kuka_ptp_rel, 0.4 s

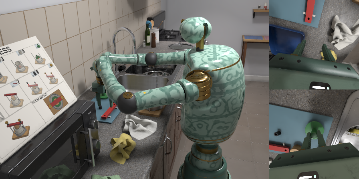R joints 88 12 -67 47 101 -108 45, 670 -146 69, 16 6 -99, 35 -94 0, 21. L joints 90 35 -67 91 137 -139 14, 527 193 140, 1 1 -100, -100 5 -1, 57. Torso joints 319. Base. Camera 59 1314 726, 24 -89 -39, -97 -25 -4

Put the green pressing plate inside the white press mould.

R: PTP_REL {A1 2.66, A2 5.01, A3 0.97, A4 13.22, A5 9.20, A6 -9.93, A7 7.34}
R: GRIP(0.4)
L: PTP_REL {A1 0.00, A2 -0.05, A3 -0.01, A4 -0.06, A5 -0.02, A6 -0.01, A7 -0.01}
